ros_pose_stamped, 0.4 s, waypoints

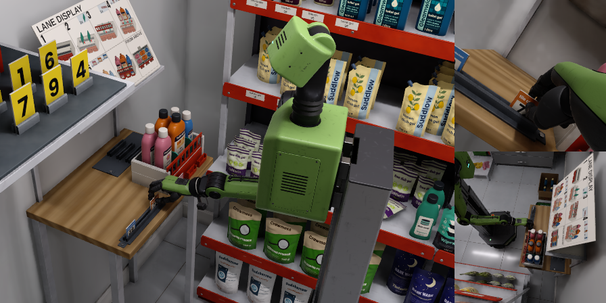R 486 -269 891, 49 -2 -87, 87 -7 49, 7, tips 19 58 116, 21 80 126, 4 80 126, -10 38 59. Base. Camera -9 1077 2125, 17 -80 -58, -97 -25 7
pose: {position: {x: 0.4858, y: -0.2687, z: 0.8906}, orientation: {x: 0.710, y: 0.658, z: 0.179, w: 0.178}}
gripper: {position: 0.0070}
thumb: {thumb_x: 0.0188, thumb_y: 0.0581, thumb_z: 0.1163}
index: {index_x: 0.0211, index_y: 0.0798, index_z: 0.1257}
middle: {middle_x: 0.0040, middle_y: 0.0804, middle_z: 0.1256}
ring: {ring_x: -0.0098, ring_y: 0.0377, ring_z: 0.0588}
base: {forward: 0.0000, left: 0.0000, turn_left: 0.000}

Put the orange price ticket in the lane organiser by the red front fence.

pose: {position: {x: 0.4858, y: -0.2686, z: 0.8906}, orientation: {x: 0.709, y: 0.659, z: 0.179, w: 0.177}}
gripper: {position: 0.0000}
thumb: {thumb_x: 0.0187, thumb_y: 0.0582, thumb_z: 0.1163}
index: {index_x: 0.0222, index_y: 0.0738, index_z: 0.1271}
middle: {middle_x: 0.0041, middle_y: 0.0712, middle_z: 0.1256}
ring: {ring_x: -0.0098, ring_y: 0.0378, ring_z: 0.0589}
